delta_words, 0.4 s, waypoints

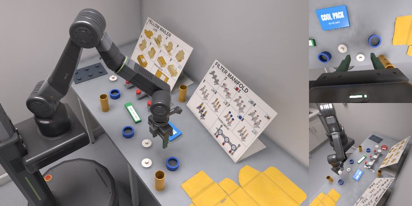R 26 952 714, 0 100 1, 59 0 -81, 62. Base. Camera 1087, 0 71 70, 100 0 0

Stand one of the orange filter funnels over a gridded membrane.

R left 3 down 13 near 146 tipaway 0 B500500500
